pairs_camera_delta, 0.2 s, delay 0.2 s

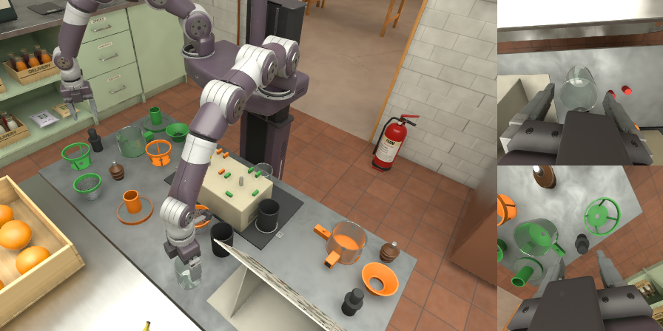R -623 -195 1205, -4 72 69, -92 24 -30, 62. L -173 269 880, -4 73 68, -61 -56 56, 94. Base. Camera 903, 4 -73 -68

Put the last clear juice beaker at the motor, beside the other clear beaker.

R: position x=+0 y=+0 z=+0 | L: position x=-2 y=+22 z=+20 rotation rx=-0.3 ry=-0.1 rz=+0.1 | base forward=+0 left=+0 turn_left=+0.0
